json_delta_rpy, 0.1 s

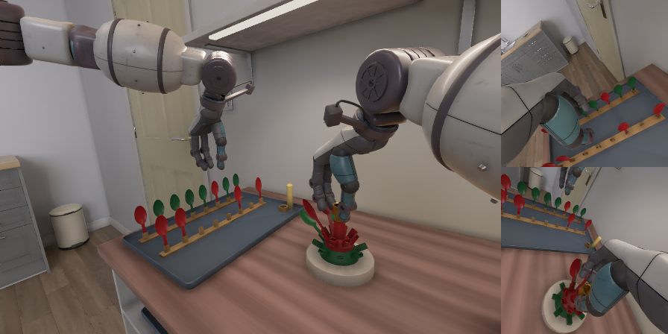R 783 51 128, 1 0 -100, 55 83 0, 38, tips 21 29 153, 34 87 154, 9 87 154. L 767 409 183, 4 -10 -99, 4 -99 10, 38, tips 22 -29 153, 33 -87 154, 9 -87 154. Base. Camera 348 -147 323, 70 68 -23, 68 -73 -7

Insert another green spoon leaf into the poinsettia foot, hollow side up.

{"right": {"rotation": {"roll": -0.1, "pitch": -0.2, "yaw": 2.8}}, "left": {"position": {"x": 0.8, "y": 20.7, "z": -9.3}, "rotation": {"roll": 1.4, "pitch": 0.5, "yaw": 0.2}}}
